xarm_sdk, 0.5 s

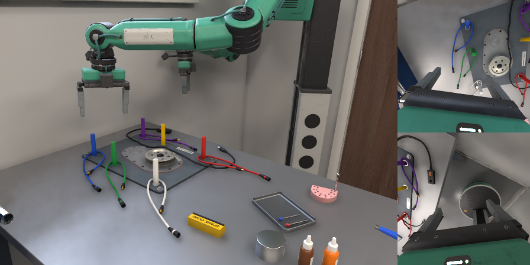R 423 56 150, -6 14 -99, 0 -99 -14, 110. L 602 573 205, 5 1 -100, -85 -53 -5, 110. Camera 262 1478 500, 7 -93 -36, -100 -8 2
right.set_servo_cartesian([422.9, 55.5, 149.6, -172.0, 3.4, 0.7])
right.set_gripper_position(850)
left.set_servo_cartesian([601.9, 572.9, 205.2, -176.9, -0.9, -58.1])
left.set_gripper_position(850)

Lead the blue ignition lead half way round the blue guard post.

finish()
